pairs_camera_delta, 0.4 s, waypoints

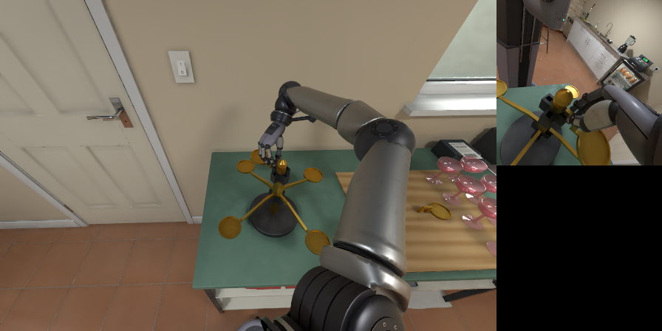R 79 -11 601, 17 84 51, -81 41 -42, 4, tips 13 29 105, 19 45 105, 3 45 105, -10 43 102. Base. Head -37 46. Camera 696, 0 -69 -72

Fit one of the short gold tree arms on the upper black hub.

position x=+1 y=+1 z=+0 grip=+12 thumb thumb_x=+0 thumb_y=-7 thumb_z=+0 index index_x=-2 index_y=+9 index_z=+0 middle middle_x=+0 middle_y=+9 middle_z=+0 ring ring_x=+0 ring_y=+7 ring_z=+0 | base forward=+0 left=+0 turn_left=+0.0
